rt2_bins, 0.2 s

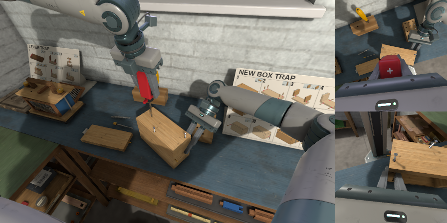R 492 -98 64, -62 35 -71, 49 87 0, 19. L 528 36 296, 24 -4 -97, -17 -99 -1, 42. Base. Camera 131 -166 636, 67 24 -70, 30 -95 -4

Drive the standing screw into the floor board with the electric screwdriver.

0 128 128 128 128 128 128 255 116 121 128 128 128 128 190 128 128 128
